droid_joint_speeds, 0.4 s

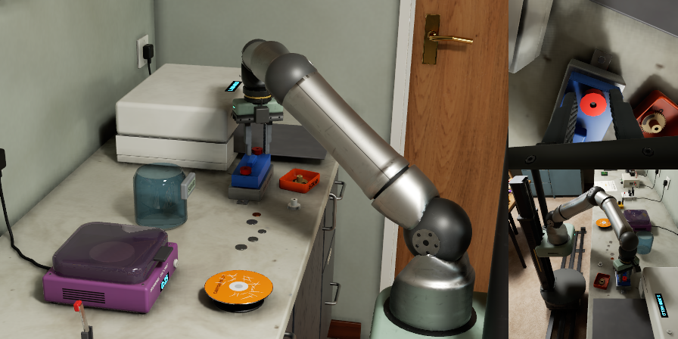R joints 20 52 -57 69 42 79 171, 458 -470 71, 0 0 -100, -90 -44 0, 33. Torso joints 370. Camera 77 1369 752, 19 -91 -36, -98 -21 1

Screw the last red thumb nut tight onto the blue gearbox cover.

[0.06, -0.06, 0.15, 0.00, -0.13, -0.05, -0.68, 0.70, 0.000]
